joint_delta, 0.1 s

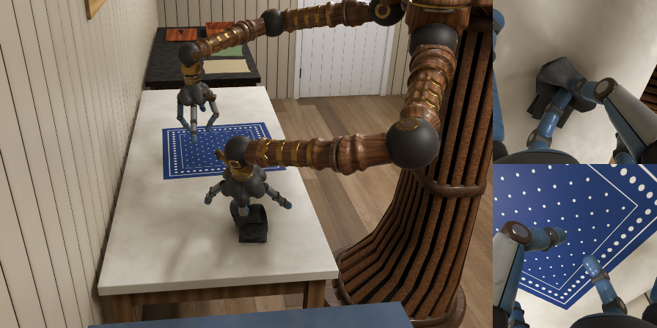R joints 31 78 -93 78 83 -87 49, 765 -153 918, -9 0 -100, 100 -4 -9, 40, tips 0 -29 179, 146 0 157, 0 30 179, -146 0 157. L joints 74 78 -107 102 105 -65 105, 589 326 886, -5 -51 -86, -10 -85 51, 3, tips 0 4 178, 115 0 177, 0 -19 178, -124 0 174. Torso joints 365. Base. Camera 588 1584 1689, 0 -88 -47, -100 0 0

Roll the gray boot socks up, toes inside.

R500500500500500499500501i500500500m500500500r500500500 L532457513448570480416497t500493496i500500500m500510495r495500496 B500500500
